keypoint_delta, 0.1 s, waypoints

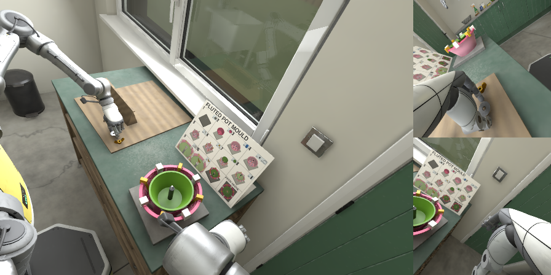R 135 534 170, 0 100 0, 79 0 62, 104, tips 9 -10 133, 25 112 135, 6 113 135, -11 113 131. L -289 842 778, 2 100 0, -73 1 69, 22, tips 14 -24 134, 16 -77 136, 6 -46 80, -11 -43 72. Base. Camera 867, 15 70 70, 98 -22 0

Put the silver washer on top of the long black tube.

R500500501t500500500m500500500 L499503500515501486488501512t501494500i500509500m500500501r500500500 B501500500
